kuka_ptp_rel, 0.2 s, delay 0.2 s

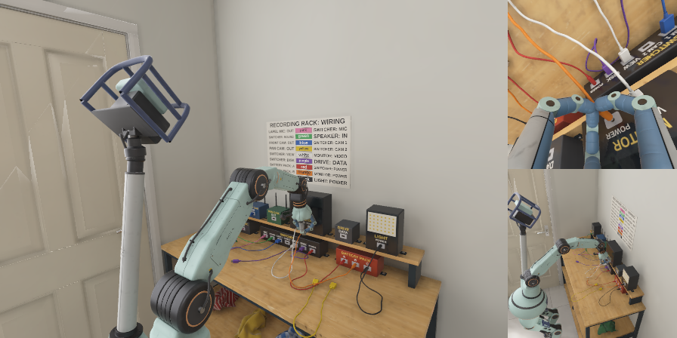R joints -8 35 64 -4 56 -13, 658 79 138, 27 0 -96, 90 37 25, 0, tips 0 -3 132, 10 7 132, -7 4 132. Torso joints 233. Base. Camera -325 -543 628, 72 68 -15, 68 -73 -5

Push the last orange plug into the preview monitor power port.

PTP_REL {A1 0.15, A2 0.71, A3 -1.01, A4 0.09, A5 0.29, A6 -0.20}
